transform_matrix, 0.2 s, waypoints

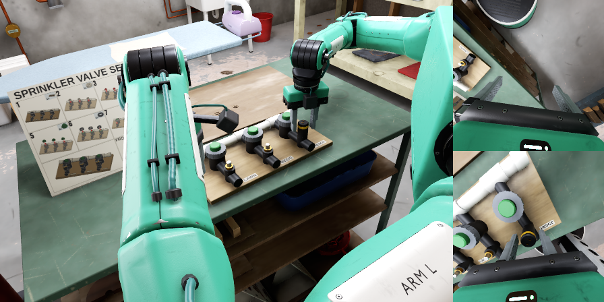R 394 -187 88, 1 1 -100, -85 -53 -1, 45. L 500 286 240, 0 0 -100, 0 100 0, 110. Base. Camera 245 624 629, 35 -71 -61, -92 -38 -8
right matrix: 0.531 -0.847 0.008 0.394 -0.847 -0.531 0.009 -0.187 -0.003 -0.011 -1.000 0.088; gripper: 0.045
left matrix: -1.000 -0.001 -0.003 0.500 -0.001 1.000 -0.001 0.286 0.003 -0.001 -1.000 0.240; gripper: 0.110
base: 0.000 0.000 0.000

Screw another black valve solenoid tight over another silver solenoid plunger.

right matrix: 0.529 -0.849 0.009 0.394 -0.849 -0.529 0.010 -0.187 -0.003 -0.013 -1.000 0.090
left matrix: -1.000 -0.001 -0.002 0.500 -0.001 1.000 0.000 0.286 0.002 0.000 -1.000 0.240
